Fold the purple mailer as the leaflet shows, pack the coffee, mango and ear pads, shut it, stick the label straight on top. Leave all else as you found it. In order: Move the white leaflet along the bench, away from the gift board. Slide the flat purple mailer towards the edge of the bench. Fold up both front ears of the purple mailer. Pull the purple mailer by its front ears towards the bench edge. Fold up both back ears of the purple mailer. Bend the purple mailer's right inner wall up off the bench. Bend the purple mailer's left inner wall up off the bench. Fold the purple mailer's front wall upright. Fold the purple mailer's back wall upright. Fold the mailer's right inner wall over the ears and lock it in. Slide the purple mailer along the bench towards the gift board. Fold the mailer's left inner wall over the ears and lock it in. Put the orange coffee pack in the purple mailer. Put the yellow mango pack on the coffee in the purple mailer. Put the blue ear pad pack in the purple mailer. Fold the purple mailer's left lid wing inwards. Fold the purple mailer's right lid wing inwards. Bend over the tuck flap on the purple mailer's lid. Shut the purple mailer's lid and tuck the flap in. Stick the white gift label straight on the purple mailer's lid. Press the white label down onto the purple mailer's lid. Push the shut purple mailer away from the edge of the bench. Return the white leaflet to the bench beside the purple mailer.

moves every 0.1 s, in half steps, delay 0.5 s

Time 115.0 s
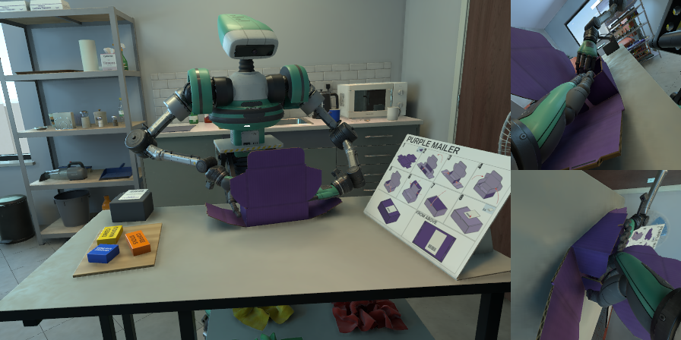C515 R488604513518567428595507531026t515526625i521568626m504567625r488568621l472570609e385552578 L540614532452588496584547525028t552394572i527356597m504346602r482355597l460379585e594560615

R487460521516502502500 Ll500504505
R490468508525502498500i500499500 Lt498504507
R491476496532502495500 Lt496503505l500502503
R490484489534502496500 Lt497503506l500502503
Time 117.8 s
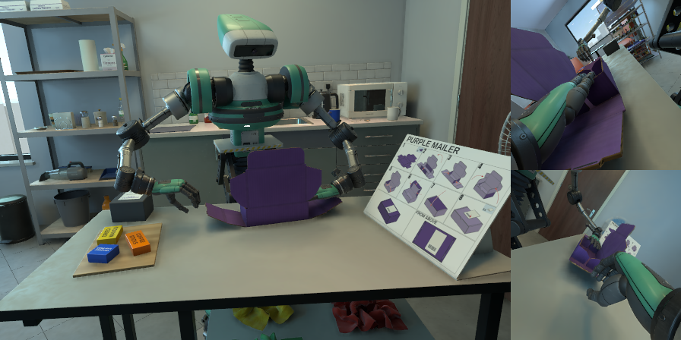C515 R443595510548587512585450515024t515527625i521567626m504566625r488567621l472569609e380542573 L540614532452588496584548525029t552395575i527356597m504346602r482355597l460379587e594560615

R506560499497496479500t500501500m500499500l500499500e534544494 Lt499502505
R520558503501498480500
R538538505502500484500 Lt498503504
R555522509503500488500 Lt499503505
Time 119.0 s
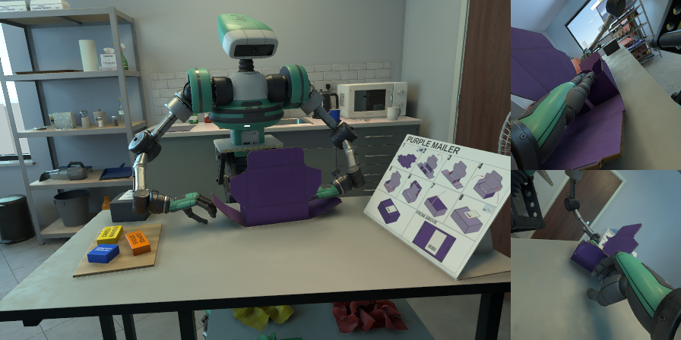C515 R459606513563577514575436516022t515528625i521566626m504565625r488566621l472568609e390555572 L540614532452588495584548525029t551395575i527356597m504346602r482355597l460375583e593560615

R534474504503500488500t500499500i500502500m500505501r500502500l500501500 Lt499502504
R535480506502500490500t500496500i500504500m500508501r500505500l501504500 Ll500505505
R539486507504500491500t500499500i500501500m500505500r500501500l501501500 Lt499502504
R542492506t500495500i500505500m500508500r500505500l500505500 Lt498502504
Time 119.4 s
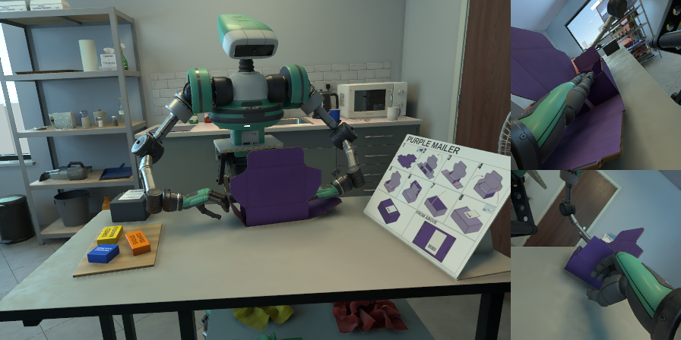C515 R469602516569571515570430515024t515527625i521566626m504566625r488567621l472569609e392558573 L540614532452588495584548525028t551395575i527356597m504346602r482355597l460376584e594560615

R540494503500500500500t500498500i500502500m500504500r500501500l500501500
R536496504499500506500t500494500i500510500m499509500r500506500l500506500
R534498506497500512500t500498499i500508500m499504500r500501500l500501500 Lt498502504l500503504
R528502503495500519500t500494500i500513500m500503500r500506500l500506500e486484489
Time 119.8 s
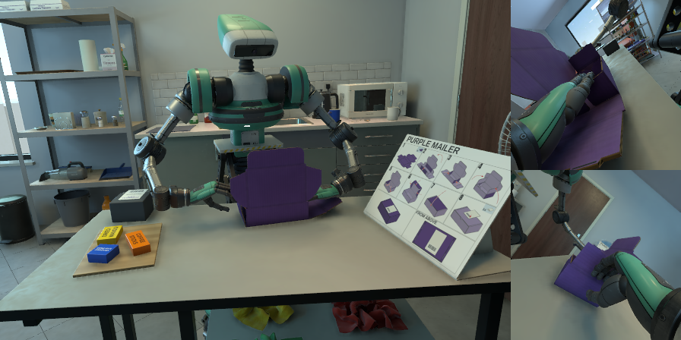C515 R476596517575564516563424514030t515525625i521569626m504570625r488570621l472572609e394560574 L540614532452588495584548525028t550395574i527356597m504346602r482355597l460379587e594560615

R522506501495500528500t500497500m500498500r500502500l500503500 Ll500503503
R518508500495500532500t500494500i500509500m500502500r500506500l500506500 Ll500503503
R516508500493500531500t501497500i500500501m500502501r500503500l500503500
R513512499493500531500t501497500i500497500m500503501 Lt498502505l500503504
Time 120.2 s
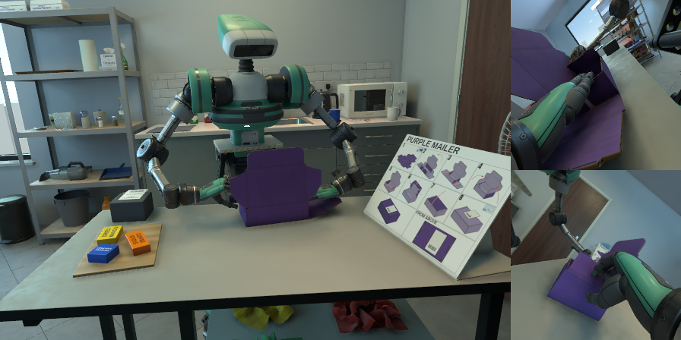C515 R484593519575563517562423513038t515521625i521570625m504577625r488574621l473576610e396561574 L540614532452588495584548525028t550394574i527356597m504346602r482355597l460380587e594560615

R510516500495500530500t500501500i500497500m500499501r500498500l500499500
R506516499495500528500t500504500m500499500l500498500 Lt498502505l499503504
R505516497496500526500t500509499i500498500m500498500r500496500l500496500 Lt499503505
R503516497496500524500 Lt500503505
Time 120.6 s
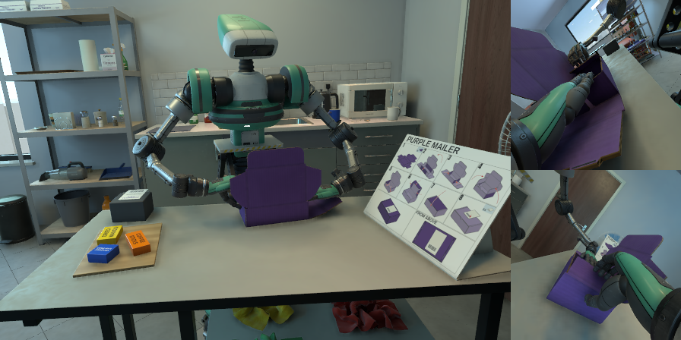C515 R488594520563577514575436516051t514515624i521583625m504579625r488579621l472581610e393557571 L540614532452588495584548525028t549394574i527356597m504346602r482355597l460378586e594560615

R503516497496500524500 Lt500504505l499504505
R503516497495500521500t500505500i500497500m500496500r500497500l500497500 Lt500503505
R503516497495500519500 Ll500504505
R501514496498500516500t500504500i500497500m500496500r500497500l500497500 Lt499502505
